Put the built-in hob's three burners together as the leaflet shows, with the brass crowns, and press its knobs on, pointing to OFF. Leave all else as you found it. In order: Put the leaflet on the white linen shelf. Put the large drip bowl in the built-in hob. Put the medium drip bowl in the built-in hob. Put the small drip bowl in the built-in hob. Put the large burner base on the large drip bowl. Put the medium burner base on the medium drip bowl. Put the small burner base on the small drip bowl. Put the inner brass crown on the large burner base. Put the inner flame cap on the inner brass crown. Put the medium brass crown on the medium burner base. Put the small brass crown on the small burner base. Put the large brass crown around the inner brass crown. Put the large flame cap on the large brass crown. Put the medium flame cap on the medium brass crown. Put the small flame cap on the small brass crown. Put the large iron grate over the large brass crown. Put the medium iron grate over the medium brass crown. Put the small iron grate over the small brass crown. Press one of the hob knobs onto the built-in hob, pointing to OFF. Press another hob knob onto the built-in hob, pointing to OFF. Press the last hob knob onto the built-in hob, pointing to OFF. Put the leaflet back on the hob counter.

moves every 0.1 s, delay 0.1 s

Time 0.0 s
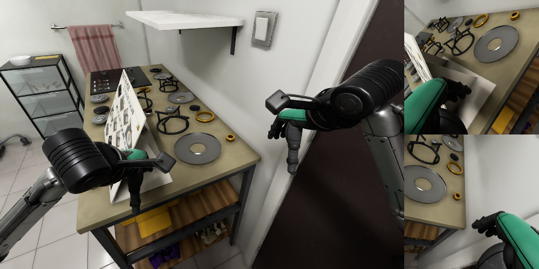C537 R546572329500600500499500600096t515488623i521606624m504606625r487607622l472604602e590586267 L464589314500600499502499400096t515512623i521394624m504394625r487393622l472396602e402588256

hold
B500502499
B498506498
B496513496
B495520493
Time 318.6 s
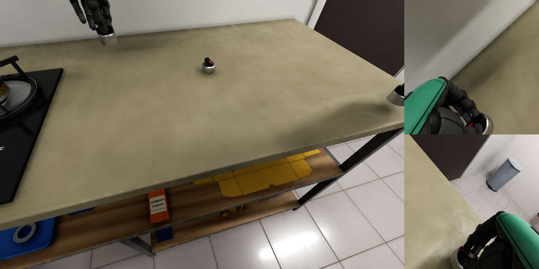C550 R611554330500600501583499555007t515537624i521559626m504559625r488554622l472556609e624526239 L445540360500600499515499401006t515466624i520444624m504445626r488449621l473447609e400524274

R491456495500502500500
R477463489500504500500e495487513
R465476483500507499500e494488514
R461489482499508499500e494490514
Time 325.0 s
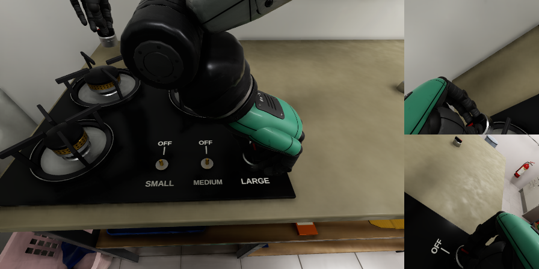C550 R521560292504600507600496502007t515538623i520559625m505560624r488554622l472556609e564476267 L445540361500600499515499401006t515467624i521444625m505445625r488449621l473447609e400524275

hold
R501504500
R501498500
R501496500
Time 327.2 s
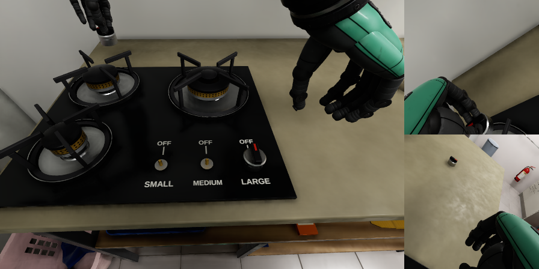C550 R545542304503600504600497504027t514526624i521568625m504568625r488569622l472571609e589479257 L445540360500600498515499401006t515467624i521444625m505446625r488449621l473447609e400524274

R549500524500499500500e536526496
R549500524e533527495
R549501525500499500500e530529495
R549501525
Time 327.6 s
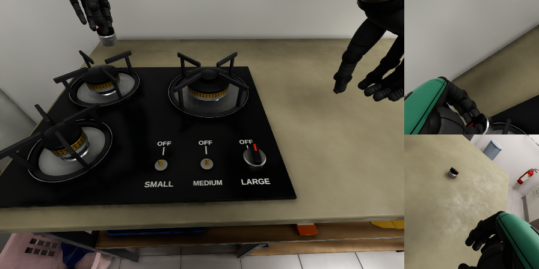C550 R567542314502600503600498505028t515525625i521568625m504568625r488569622l472571609e603491255 L445540360500600499515499401006t516467624i521444625m505446625r488449621l473447609e400524274

R549501525500499500500e521523493
R549500525e518522494
R549500525
R549500525501499500500
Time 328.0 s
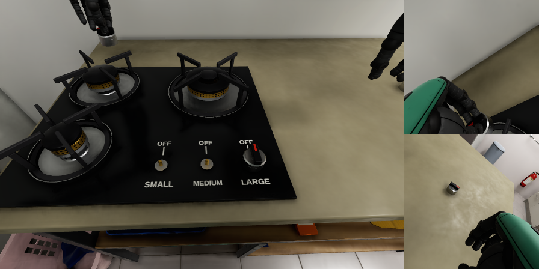C550 R588543325502600502600498506028t515525625i521568625m504568625r488569622l472571609e611500252 L445540360500600499515499401006t516467624i521444625m505446625r488449621l473447609e400524274

R549500526e508515499
R549500526500499500500
R549501525500499500500
R549500525
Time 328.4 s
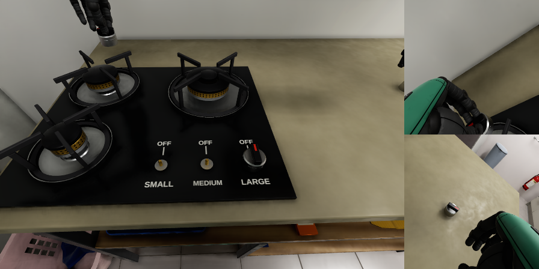C550 R609543335500600501600499508028t515525625i521568625m504568625r488569622l472571609e613505252 L445540360500600499515499401006t516467624i521444625m505446625r488449621l473447609e400524274

R549500526501499500500
R547500526500499500500e492499511
R544500524500499500500e490499513
R536499520e490501515
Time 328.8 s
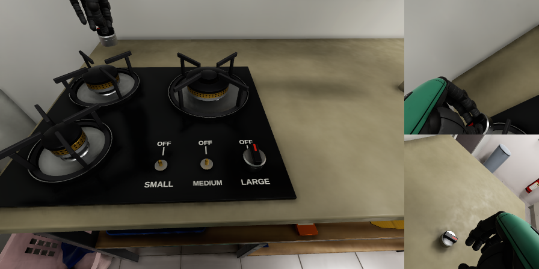C550 R630543345499600500600500509028t515525625i521568625m504568625r488569622l472571609e610505257 L445540361500600499515499401006t516467624i521444625m505446625r488449621l473447609e400524274

R527500515501499499500e492502511
R514500509e495500506
hold
hold
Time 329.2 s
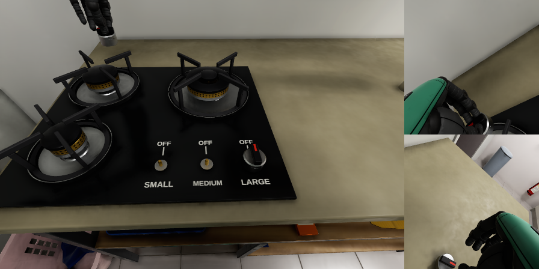C550 R637543349500600501600500510028t515525625i521568625m504568625r488569622l472571609e608506260 L445540361500600499515499401006t516467624i521444625m505446625r488449621l473447609e400524274

hold
hold
Lm500509496
hold
R499499500
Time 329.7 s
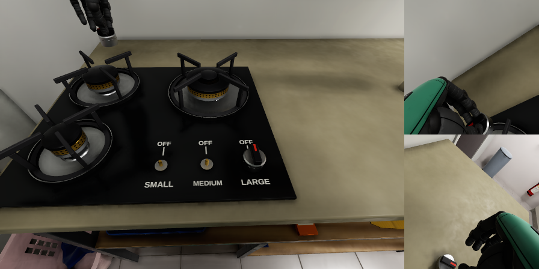C550 R637543349500600501600499510028t515525625i521568625m504568625r488569622l472571609e608506260 L445540361500600499515499401006t516467624i521444625m504446625r488449621l473447609e400524274

hold
hold
hold
R501511500500499500500
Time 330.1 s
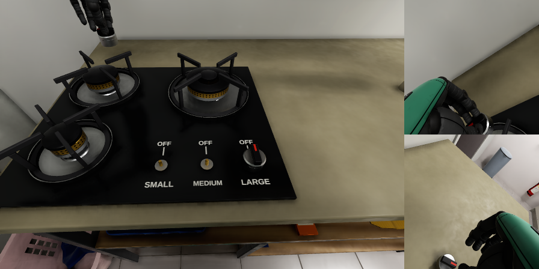C550 R637543349500600501600499510028t515525625i521568625m504568625r488569622l472571609e608506260 L445540361500600499515499401006t516467624i521444625m504446625r488449621l473447609e400524274

R501523500500498500500
R502533500500498500500e509516496
R502537500500498500500t500504500i500497500m500497500r500497500l501497500e509518497
R501534499t500506500i500495500m500495500r500495500l501494500
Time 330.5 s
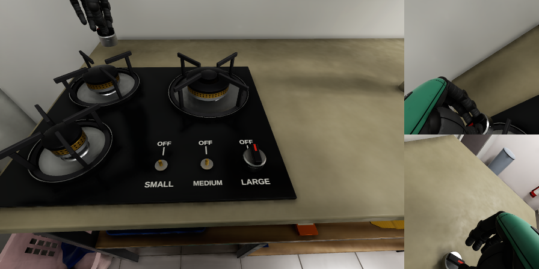C550 R638556349501600501599499513027t515526625i521567625m504568625r488568622l472570609e611511259 L445540360500600499515499401006t516467624i521444625m504446625r488449621l473447609e400524274

R500525499t500506500i500495500r500495500
R500513499t500506500i500495500m499495500r500495500l500495500
R499504500t500505500i500495500m499495500r500495500l500495500
Rt500505500i500495500m500495500r500495500l500494500
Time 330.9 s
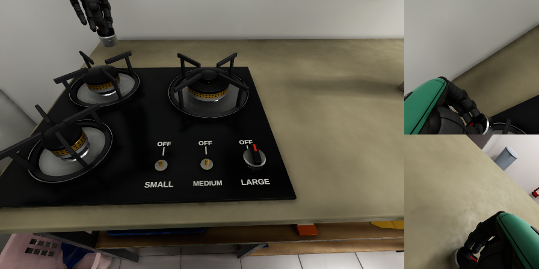C550 R638563349501600501599499513013t515533625i521561626m504561625r488562622l473563610e612514259 L445540361500600499515499401006t516467624i521444625m504446625r488449621l473447609e400524274

Rt500506500i500494500m500495500r500495500l500494500
Rt500501500i500499500m500494500r500495500l500494500
Rt500507498i500497499m500499499r500495500
Rt501515494i500493497m500498498
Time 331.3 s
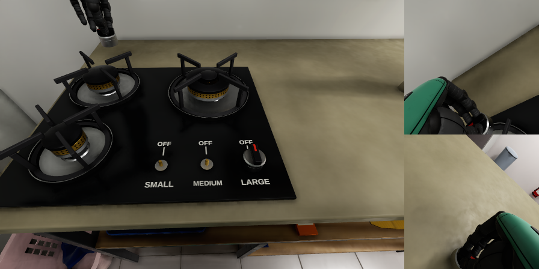C550 R638563349501600501599499513009t516534625i521559626m504558626r488556622l472556610e612514259 L445540361500600499515499401006t516467624i521444625m504446625r488449621l473447609e400524274

Rt502523491i500489496m501497497
Rt502522491i499488495m501494497
Ri499487495m501493497r500499500l500499500
Rm500492497
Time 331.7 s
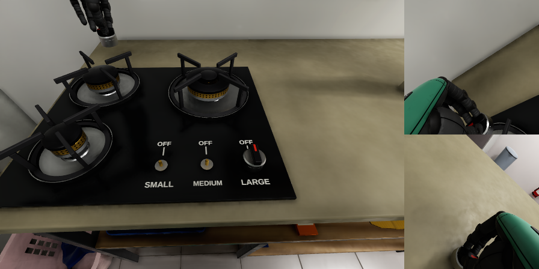C550 R637563349501600501599499513007t516538624i521559626m504559625r488554622l473555610e612514259 L445540361500600499515499401006t516467624i521444625m504446625r488449621l473447609e400524274

Ri499486495 Lt499482494
L501499499500501500500
R500497499 L505499494500504500500
R500494500 L510500487500508500500
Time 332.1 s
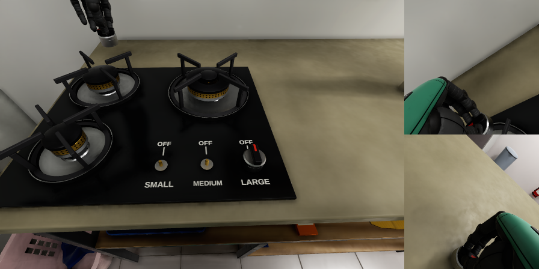C550 R637563349501600501599499513006t516538624i520559626m504559625r488553622l472554610e612514259 L446540360500600498512499401006t515467624i521444625m504446626r488449621l473447609e400524274

R500492500 L515499480500513500500
R500490500 L519499475500517500500
R500482499 L522499473500519500500
R500473499 L523499472500519499500
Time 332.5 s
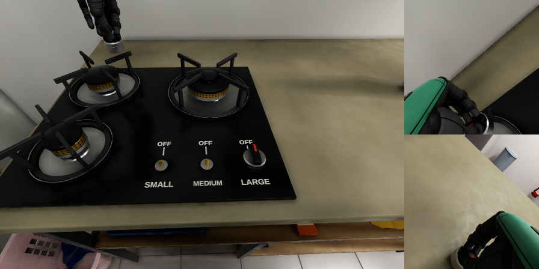C550 R637558349501600501599499513006t516538624i520559626m504559625r488553622l472554610e612513259 L454540350499600499489499401006t515467624i521444625m504446626r488449621l473447609e396526271

R499462499500499500500 L522499472499519499500
R498456500500497500500e493484501 L522500472499519500500
R494462500500491500500e497485496 L522500473500519500500e495502496
R490474498500486499500 L522499473500519499500e496501496
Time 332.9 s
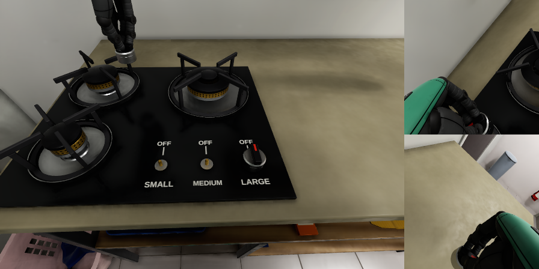C550 R636541349500600501598500519006t516538624i520559626m504559625r488553622l472554610e610507259 L463540338499600499462499408006t515467624i521444625m504446626r488449621l473447609e393528269

R487486498500484500500 L523498472499519499500
R487495498500483500500 L523499472499519500500
R487500499500483500500 L522500473500519500500
R487500499500483500500t501520493 L522500473500519499500
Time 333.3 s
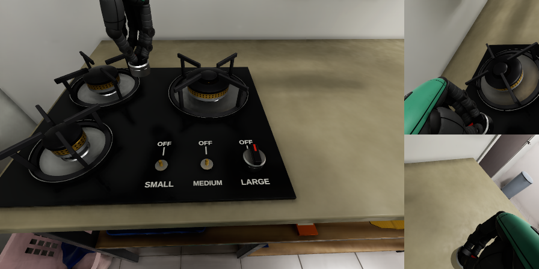C550 R631539349501600500591499542006t516538624i520559626m504559625r488553622l472554610e614508254 L473540326499600499437499422006t515467624i521444625m504446626r488449621l473447609e393529268

R487499499500483500500 L522500472499519499500
R487498498501483500500 L522499472499519500500
R487499498501483500500 L523499473500519500500
R488500499500484500500 L523499473500519500500
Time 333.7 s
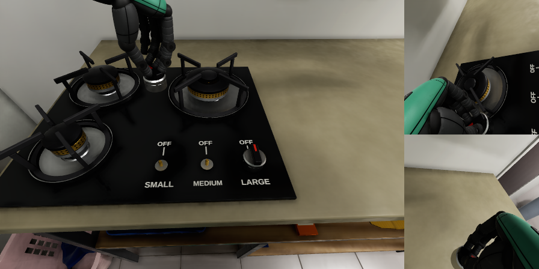C550 R625538348501600501577499564006t515537625i520559626m504559625r488553622l472554610e617510249 L482540314499600499418499443006t515467624i521444625m504446626r488449621l473447609e395531270

R491500499500487500500 L522499472500519499500e507500506
R493499499500491500500 L522500472499519499500
L522500473499518500500
R499499500500499501500 L522499473500518500500
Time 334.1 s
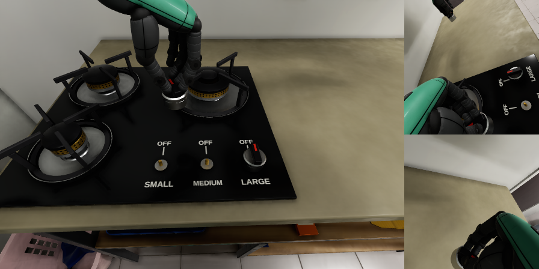C550 R622538348501600501567499574006t515537625i520559626m504559625r488553622l472554610e618511247 L492539302500600499405499468006t515467624i521444625m504446626r488449621l473447609e399531273

L522500473500519500500
L521500474499518499500
L517499479499514499500
L512499485500510500500
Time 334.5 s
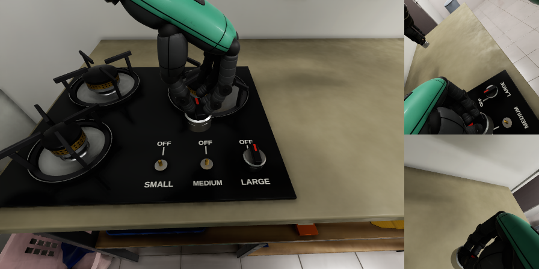C550 R622538348500600501567499574006t515537625i520559626m504559625r488553622l472554610e618511247 L500539292500600499400500493006t515467624i521444625m504446626r488449621l473447609e405533278

L506499492500506500500
hold
hold
hold
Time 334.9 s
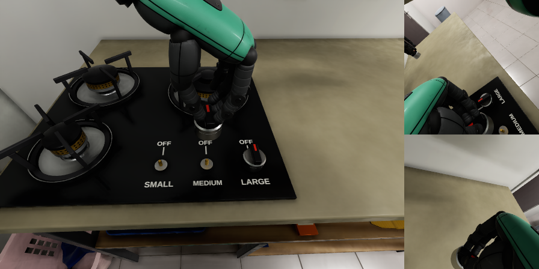C550 R622538348500600501567499574006t515537625i520559626m504559625r488553622l472554610e618511247 L502539290500600499400500499006t515467624i521444625m504446626r488449621l473447609e407533279

hold
R500499499 L500500499
L499501499
R500500499
R500500499
hold
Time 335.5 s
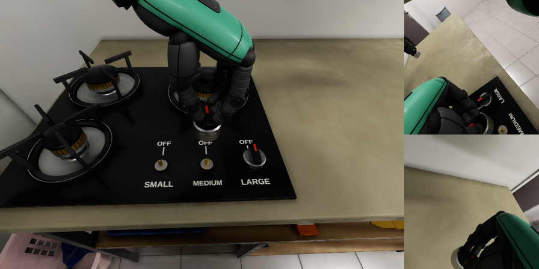C550 R622538348500600501567499574006t515537625i520559626m504559625r488553622l472554610e619511247 L501540290500600498400500498006t515467624i521444625m504446626r488449621l473447609e406533278

hold
L501510498500502500500
L501522497500505500500
L500531497500506500500e494515495
L500535497500506500500e493516494
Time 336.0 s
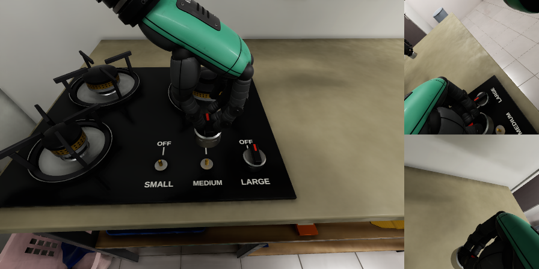C550 R622538348500600501567499574006t515537625i520559626m504559625r488553622l472554610e619512247 L502546289500600498400500503006t515467624i521444625m504446626r488449621l473447609e405537277

L500530497500504500500
L500523499
L500517500
L500515500m501510494
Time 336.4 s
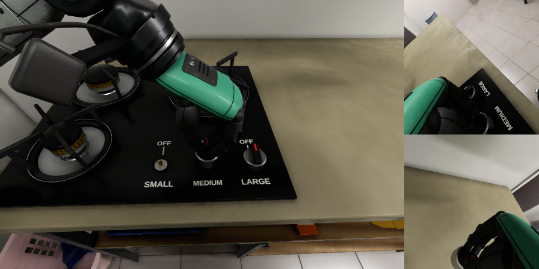C550 R622538348500600501567499574006t515537625i520559626m504559625r488553622l472554610e619511247 L502558288500600498400500508006t515467624i521444625m504446626r488449621l473447609e403543275

L500514500
L499515500
L500515500t502479492m500506498
hold
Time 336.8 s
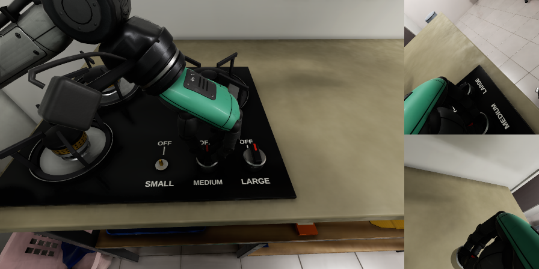C550 R622538348500600501567499574006t515537625i520559626m504559625r488553622l472554610e619512248 L502560289500600499400500507006t515466624i521444625m504445625r488449621l473447609e403544276

hold
hold
L499510501
L499505501
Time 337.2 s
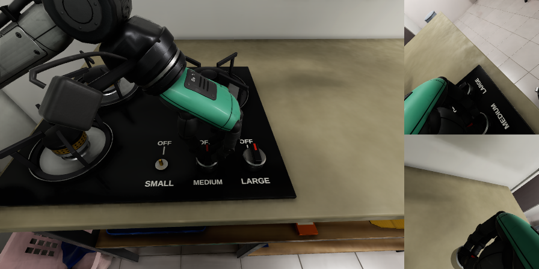C550 R622538348500600501567499574006t515537625i520559626m504559625r488553622l472554610e619512247 L502560288500600499400500508006t515467624i521444625m504446625r488449621l473447609e403544276

L500500501
L500496500500500500500
hold
L500496500
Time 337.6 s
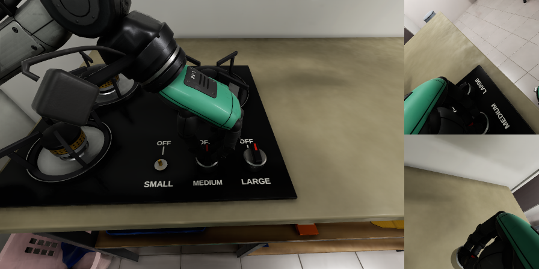C550 R622538348500600501567499574006t515537625i520559626m504559625r488553622l472554610e619511247 L502559288499600498400499508006t516466624i521444625m504445626r488449621l473447609e403543275

hold
L500497500
R499500499500499500500 Lt500485495i499507497m501506497
R492500496500496500500 L500498500t500495499i500502499m500502499
R483500492500492500500 L500499500t500501500i500499500m500499500r500499500
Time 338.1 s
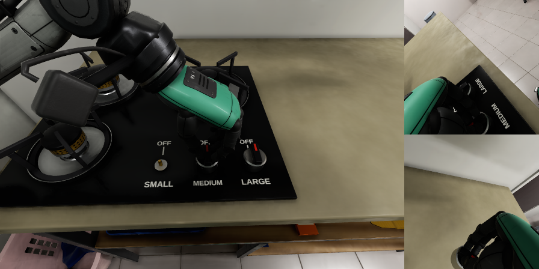C550 R621538347500600501565499576006t515537625i520559626m504559625r488553622l472554610e619512246 L502559288500600499400500508007t516467624i521443625m504445626r488449621l473447609e403543275

R473499488500487499500 Lt500501500r500498500l500498500
R466499485500484499500 Lt500501500i500498500m500498500r500497500l500497500
R463500484500482500500 Lt500502500i500498500m500498500r500497500l500496500
R462500484500481500500 L500499500t500505500i500494500m500493500r500493500l500493500
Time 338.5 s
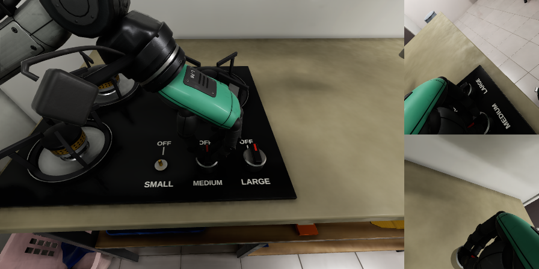C550 R607538342501600501547499588006t515537625i520559626m504559625r488553622l472554610e622515241 L502559288500600499400500508012t516469624i521441625m504443626r488447621l473444609e403543275

R462500483499481500500 L500489499t499507500i500493500m500490499r500486500l500490500
R461500483499482501500 L498477499500499500500t499504500i500494500r500489500l500491500
R461500484500482501500 L492467501500495500500t499501500r500492500l500492500e497481501
R462499484500481500500 L485463503500490500500t500499500m500499500
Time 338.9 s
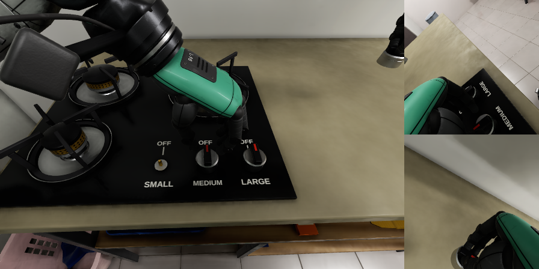C550 R590538335501600501521499598006t515537625i520559626m504559625r488553622l472554610e623517238 L501551288500600499400500505025t515474624i521434625m504433625r488434621l473434609e403539276

R462499483499481500500 L479474504500486500500
R461500483499482500500 L476489504500483500500
R461500484500482500500 L474497506500482500500
R461499484500481500500 L474499506500482500500
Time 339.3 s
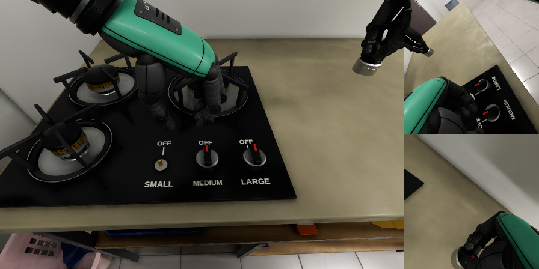C550 R574538328501600501494499600006t515537625i520559626m504559625r488553622l472554610e623517238 L491544291500600499402500481025t515473624i521434625m504433625r488433621l473431609e395535270

R462500484499482501500 L474500505500482500500
R462500484500482501500 L474500505500482500500
R462500484500482500500t501519492 L474500506500482500500
R462499484500481500500 L474499506500482500500
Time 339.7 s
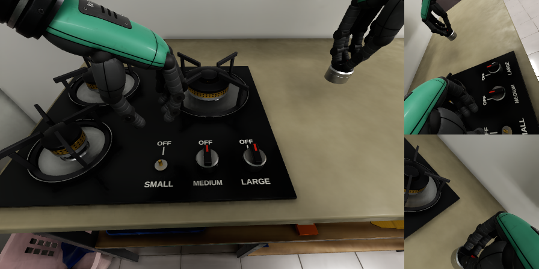C550 R557538321501600501467499594006t515537625i520559626m504559625r488553622l472554610e622516241 L480544293501600499411500455025t515473624i521434625m504433625r488433621l473431609e386534261

R462500484499481500500 L474499505500482501500
R462500483499482501500e494491510 L474500505500482501500
R462500484500482501500e493489510 L474500505500483500500
R462499484500482500500 L474499506500483500500
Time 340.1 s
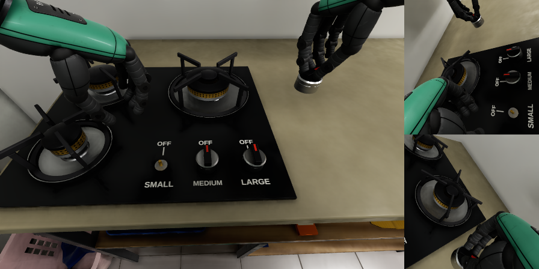C550 R540538315501600501442500582006t515537624i520559626m504559625r488553622l472554610e620512245 L468544296501600499426500433025t515473624i521434625m504433625r488433621l473431609e379532251

R462500484500482500500 L474500506500482500500
R462500484500482501500 L474500506500482501500
R462500484500482501500 L474500505500482501500
R462499484500481500500 L475499505500482500500
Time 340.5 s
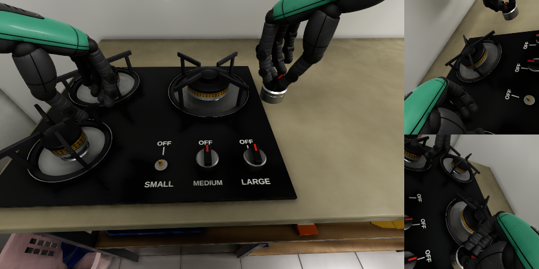C550 R523538308500600501422500563006t515537624i520559626m504559625r488553622l472554610e615509253 L457544298500600499446500416025t515473624i521434625m504433625r488433621l473431609e375531242

R462500484499481500500e483489520 L474499505500482500500
R462500484499482500500e481490521 L474500506501482501500
R462500484500482500500e480491521 L474500506500482501500
R462499484500482501500e478492521 L474500505500482500500
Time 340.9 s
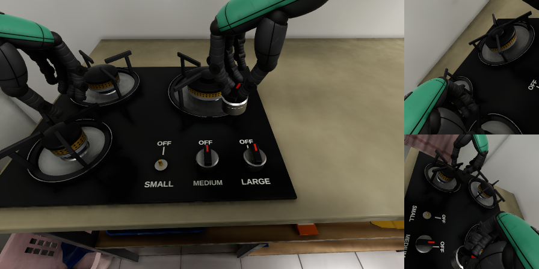C550 R507538301501600501408501539006t515537624i520559626m504559625r488553622l472554610e606504262 L446544301500600500471500404025t515473624i521434625m504433625r488433621l473431609e373529235

R462499484500482501500e475493522 L474499505500482500500
R462500484500482500500e472495523 L475499505500483500500
R463499484500482500500e471496522 L475499506500483500500
R465500485500483501500e471498520 L474501506500482501500
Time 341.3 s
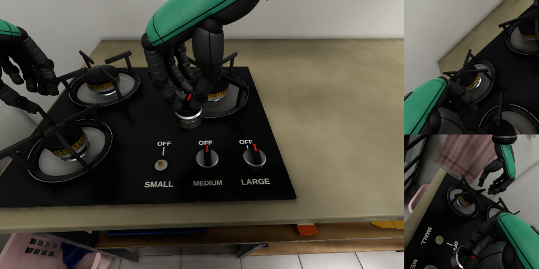C550 R490538294501600501401501513006t515537624i520559626m504559625r488553622l472554610e594501272 L435544303500600500497500400025t515473624i521434625m504433625r488433621l473431609e372528230

R472499488500486501500 L474499506500482501500
R480500491500490500500 L475500505500482500500
R490500496 L475500505500482500500
R497500498 L477500505500484501500
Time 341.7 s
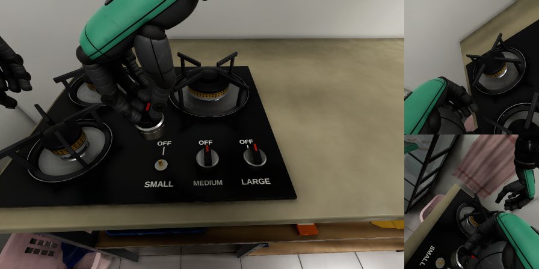C550 R481538290501600501400501498006t515537624i520559626m504559625r488553622l472554610e586501277 L424544306500600500524500403025t515473624i521434625m504433625r488433621l473431609e371528228

R500499500499500501500 L482500504500487501500
R501499500 L487500503500490501500
L493499501
L498499500
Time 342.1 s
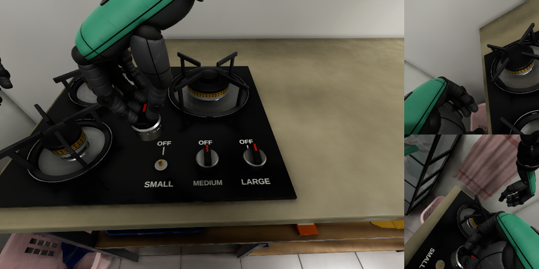C550 R481538290500600500400500498006t515537624i520559626m504559625r488553622l472554610e586502277 L418544307499600500538500408025t515473624i521434625m504433625r488433621l473431609e371528229

L500499500500500500500
hold
R500501500
R500511499
R501522498499500501500
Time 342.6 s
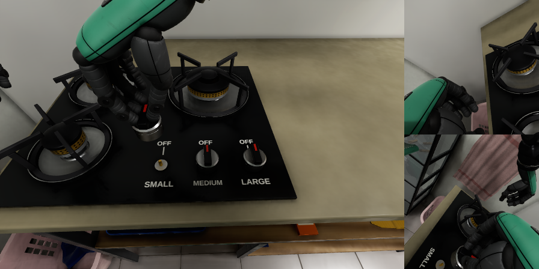C550 R481540290500600500400500498006t515537624i520559626m504559625r488553622l472554610e587502277 L418544307499600500538500408025t515473624i521434625m504433625r488433621l473431609e371528229

R502532498498500501500e506512502
R502536499498500501500e506513503
R501532499e503513503
R500524499e503509502
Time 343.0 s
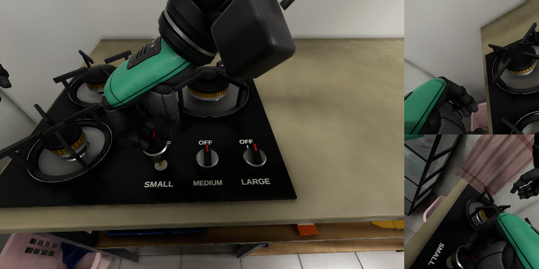C550 R481554290499600498400499498006t515537624i520559626m504559625r488553622l472554610e589508278 L418544307499600500538500408025t515473624i521434625m504433625r488433621l473431609e371528229

R500518499e501507502
R500514500e502505501
R500514500e500506502
R500513500e500503501
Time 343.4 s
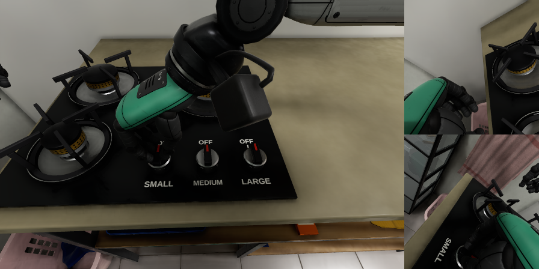C550 R481560290498600498400498498006t515537624i520558626m504558625r488553622l472554610e589510279 L418544308499600500538500408025t515473624i521434625m504433625r488433621l473431609e371529229

R500514500
Rt502522492i500488496m501494498
hold
hold
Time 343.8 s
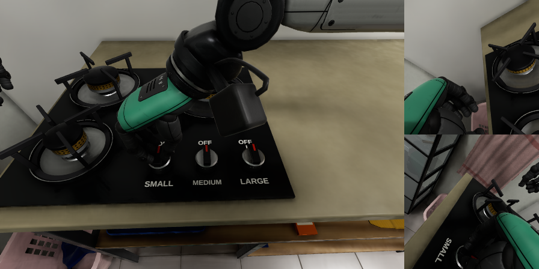C550 R481561290498600499400498498006t516537624i521558626m504558625r488553622l472554610e589511280 L418544308499600500538500408025t515473624i521434625m504433625r488433621l473431609e371529229

R500509500
R500505500 L499500501
R500501500
R500497500
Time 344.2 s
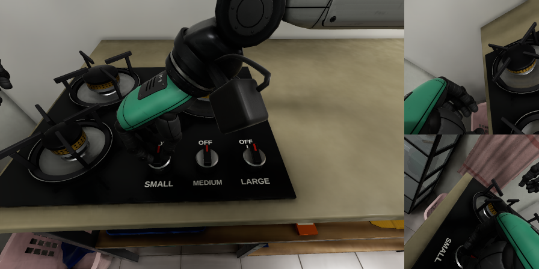C550 R481560290499600498400499498006t516537624i521559626m505559626r488553622l472554610e589510279 L418544307499600500538500408025t515473624i521434625m504433625r488433621l473431609e371528229

hold
R500497500
hold
hold
R500498500t501516494i499490496m500495497 L501491501500500496500t500503500i500497500m500497500r500497500l500497500
